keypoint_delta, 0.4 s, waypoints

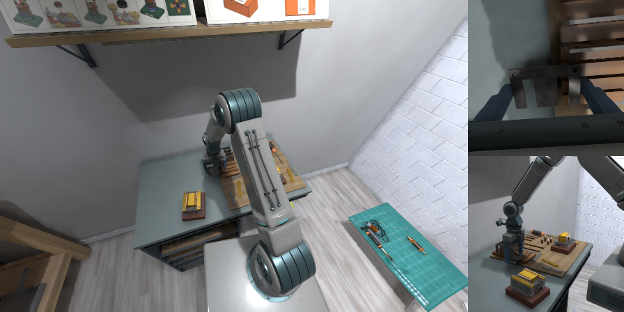R -102 693 546, 0 100 0, 95 0 31, 96. Base. Camera 748, 0 73 68, 100 0 0

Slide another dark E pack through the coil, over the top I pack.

R668476511504499503496499498
